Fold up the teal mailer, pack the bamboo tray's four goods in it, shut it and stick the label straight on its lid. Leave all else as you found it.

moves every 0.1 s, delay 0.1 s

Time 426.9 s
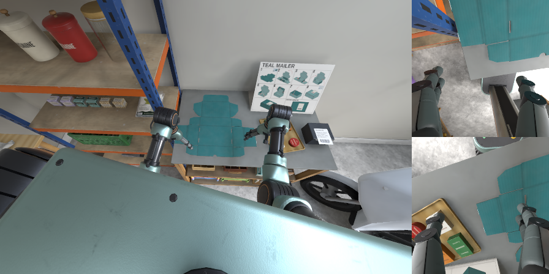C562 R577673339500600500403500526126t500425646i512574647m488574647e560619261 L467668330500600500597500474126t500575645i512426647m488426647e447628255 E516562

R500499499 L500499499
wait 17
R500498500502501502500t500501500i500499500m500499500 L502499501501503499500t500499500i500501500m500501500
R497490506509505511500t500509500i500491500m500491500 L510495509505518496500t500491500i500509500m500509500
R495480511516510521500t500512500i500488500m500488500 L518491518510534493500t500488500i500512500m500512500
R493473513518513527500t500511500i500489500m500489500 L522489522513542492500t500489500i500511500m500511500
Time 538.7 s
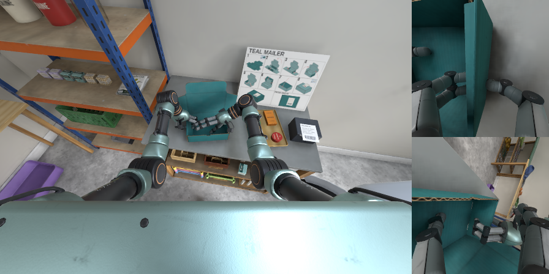C560 R503652352420556480451419469126t500427647i512574646m488574647e555615285 L481668365529596502405529492022t500517627i512478630m488478629e458615285 E500560

Rt500471482
Lt500498500m500501501
hold
L500503501t500494497i500503499m500503499
Rt500470481 Lt500490495i500507498m500508497
L500503501t500488493i500509497m500510496
L499503501499500501500
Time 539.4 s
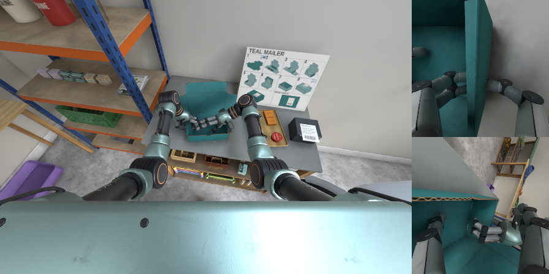C560 R504652352420556480451419469126t500427647i512574646m488574647e556615285 L481668365527596502404527492022t500517628i512478630m488478630e459614285 E500560

L499504501
Rt500470480 L499504501
Rt500469480 L498503501500500498500
L497502501500500494500
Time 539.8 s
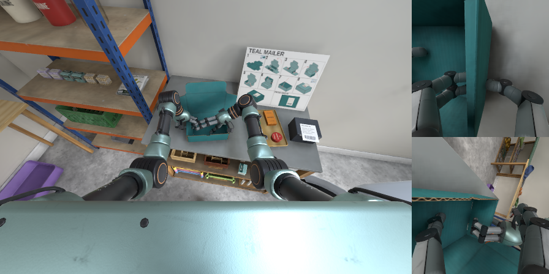C560 R503652352420556480451419469126t500427646i512574646m488574647e555615285 L480668365526596502404526492021t500516628i512478630m488478630e459614285 E500560

L497500501500500490500
L497499501501500489500
Rt500470481 L496498501501500488500
L496497501501500488500i500511495m500512494
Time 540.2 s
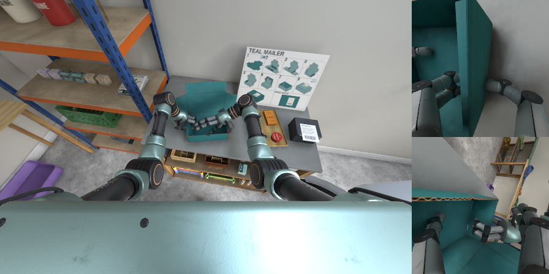C560 R503652352420556480451419469126t500427646i512574646m488574647e555615285 L480668364537593503408538492021t500516627i512477631m488477631e455616284 E500560

Rt500470482 L497496501500500491500
hold
Rt500471483 Lt500490494i500512494m500513493
hold
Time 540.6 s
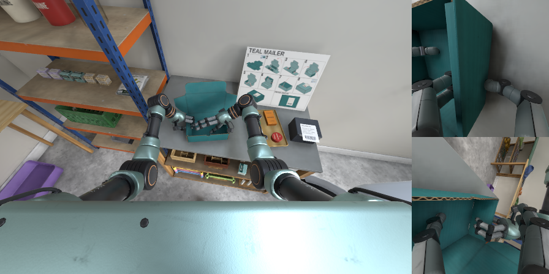C560 R503652352420556480451419469126t500428646i512574646m488574647e555615285 L480668364547588503412547492019t500514627i512478631m488479631e450616283 E500560

Rt500471483
hold
Rt500472484 Lt500490495i500510495
hold
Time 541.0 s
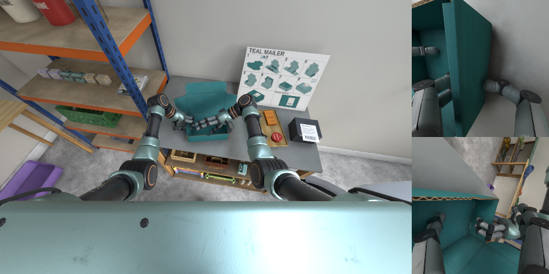C560 R503653352420556480451419469126t500428646i512574646m488574647e555615285 L480668364547588503412547492015t500513626i512481631m488481631e450616283 E500560

Li500510495m500510494
hold
Lt500490495i500509496m500510495
hold
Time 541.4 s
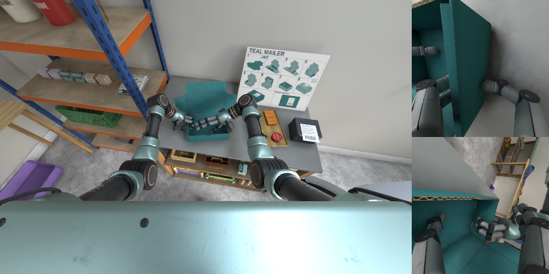C560 R504653352420557480450419469126t500428646i512574646m488574647e556615285 L480668364548588503412548492010t500511626i512484630m488484630e450616283 E500560

Rt500472484
L501498501502500499500t500490495i500508496
L501496500509500499500t500491496m500509495
L502494499517500498500t500492496
